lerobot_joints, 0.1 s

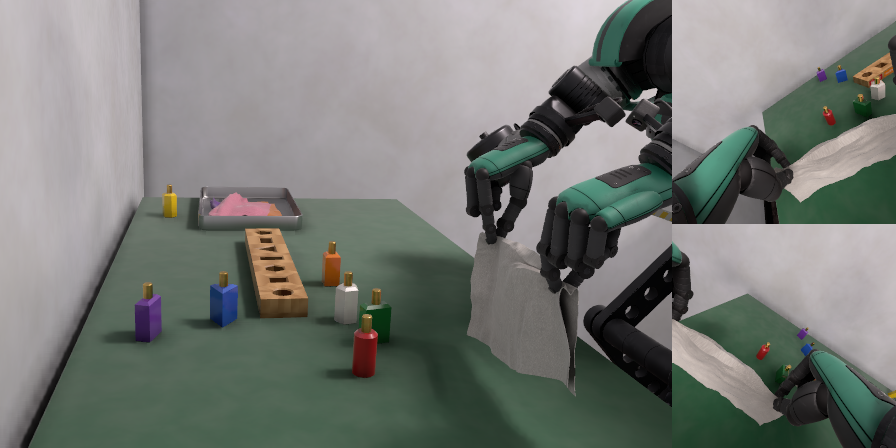R joints 48 23 -65 128 12 -102 74, 398 25 161, 9 11 -99, 100 -1 9, 0, tips 14 36 125, 18 46 124, 6 45 63, -10 43 56, -22 42 51. L joints 77 87 -87 142 39 -56 72, 407 224 165, 11 -10 -99, -99 0 -11, 0, tips 16 -42 122, 17 -56 124, 7 -45 62, -10 -43 56, -22 -42 51. Torso joints 288. Base. Camera 766 787 370, -20 -95 -24, -98 19 5
{"right_j1.pos": 48.0, "right_j2.pos": 23.0, "right_j3.pos": -64.8, "right_j4.pos": 127.6, "right_j5.pos": 12.4, "right_j6.pos": -102.3, "right_j7.pos": 74.1, "right_grip.pos": 0, "right_thumb_x.pos": 13.9, "right_thumb_y.pos": 35.6, "right_thumb_z.pos": 124.7, "right_index_x.pos": 17.7, "right_index_y.pos": 46.3, "right_index_z.pos": 124.0, "right_middle_x.pos": 6.4, "right_middle_y.pos": 45.0, "right_middle_z.pos": 62.7, "right_ring_x.pos": -10.1, "right_ring_y.pos": 42.6, "right_ring_z.pos": 55.9, "right_little_x.pos": -22.0, "right_little_y.pos": 41.8, "right_little_z.pos": 50.9, "left_j1.pos": 76.6, "left_j2.pos": 87.1, "left_j3.pos": -86.6, "left_j4.pos": 142.2, "left_j5.pos": 39.1, "left_j6.pos": -56.4, "left_j7.pos": 71.9, "left_grip.pos": 0, "left_thumb_x.pos": 15.7, "left_thumb_y.pos": -42.2, "left_thumb_z.pos": 122.3, "left_index_x.pos": 16.6, "left_index_y.pos": -56.4, "left_index_z.pos": 123.8, "left_middle_x.pos": 6.6, "left_middle_y.pos": -45.0, "left_middle_z.pos": 62.4, "left_ring_x.pos": -10.1, "left_ring_y.pos": -43.0, "left_ring_z.pos": 55.6, "left_little_x.pos": -22.0, "left_little_y.pos": -41.9, "left_little_z.pos": 50.8, "t1.pos": 288.4, "forward.pos": 0.0, "left.pos": 0.0, "turn_left.pos": 0.0}

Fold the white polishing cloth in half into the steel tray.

{"right_j1.pos": 48.3, "right_j2.pos": 23.1, "right_j3.pos": -64.4, "right_j4.pos": 128.1, "right_j5.pos": 12.6, "right_j6.pos": -102.8, "right_j7.pos": 73.8, "right_grip.pos": 0, "right_thumb_x.pos": 20.1, "right_thumb_y.pos": 76.3, "right_thumb_z.pos": 103.4, "right_index_x.pos": 24.7, "right_index_y.pos": 13.0, "right_index_z.pos": 100.9, "right_middle_x.pos": 6.5, "right_middle_y.pos": 45.0, "right_middle_z.pos": 62.6, "right_ring_x.pos": -10.6, "right_ring_y.pos": 42.1, "right_ring_z.pos": 56.4, "right_little_x.pos": -21.4, "right_little_y.pos": 41.4, "right_little_z.pos": 51.1, "left_j1.pos": 77.1, "left_j2.pos": 86.9, "left_j3.pos": -86.0, "left_j4.pos": 142.2, "left_j5.pos": 40.1, "left_j6.pos": -57.0, "left_j7.pos": 71.6, "left_grip.pos": 0, "left_thumb_x.pos": 19.5, "left_thumb_y.pos": -73.2, "left_thumb_z.pos": 104.9, "left_index_x.pos": 22.5, "left_index_y.pos": -25.3, "left_index_z.pos": 105.7, "left_middle_x.pos": 6.6, "left_middle_y.pos": -45.0, "left_middle_z.pos": 62.3, "left_ring_x.pos": -10.2, "left_ring_y.pos": -43.2, "left_ring_z.pos": 55.4, "left_little_x.pos": -21.6, "left_little_y.pos": -41.9, "left_little_z.pos": 50.7, "t1.pos": 288.4, "forward.pos": 0.1, "left.pos": -0.2, "turn_left.pos": 0.0}
